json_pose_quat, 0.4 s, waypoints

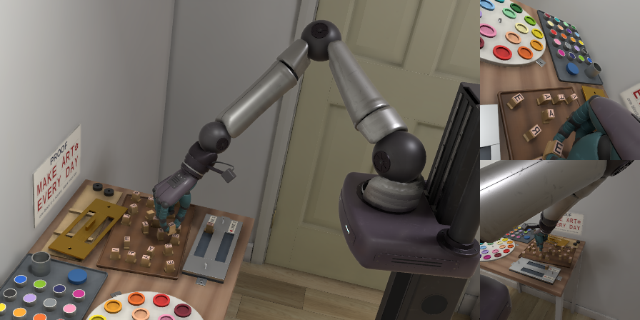R 542 -37 65, -1 -1 -100, 80 60 -2, 5, tips 15 32 124, 16 60 125, 7 44 65, -10 41 58, -21 41 53. Base. Camera 533 1216 1005, -9 -86 -51, -99 2 14
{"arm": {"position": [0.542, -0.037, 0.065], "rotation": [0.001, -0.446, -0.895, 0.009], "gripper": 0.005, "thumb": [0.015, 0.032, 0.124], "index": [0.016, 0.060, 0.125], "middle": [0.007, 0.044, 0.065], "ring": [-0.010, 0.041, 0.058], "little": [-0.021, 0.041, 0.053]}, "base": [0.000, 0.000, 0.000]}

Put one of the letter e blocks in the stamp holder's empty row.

{"arm": {"position": [0.495, -0.054, 0.069], "rotation": [0.001, -0.099, -0.995, 0.001], "gripper": 0.000, "thumb": [0.016, 0.038, 0.122], "index": [0.017, 0.054, 0.123], "middle": [0.007, 0.044, 0.064]}}
